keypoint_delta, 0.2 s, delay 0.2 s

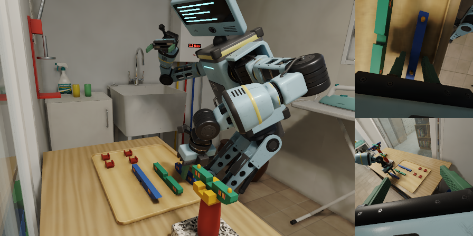R -96 -14 1232, -28 33 -90, -95 4 31, 110. L 57 388 706, -16 94 31, 88 0 47, 36. Base. Camera 1179, 1 27 96, 100 -4 0

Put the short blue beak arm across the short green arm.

R500500500 L500500500468500483532499517 B500500500
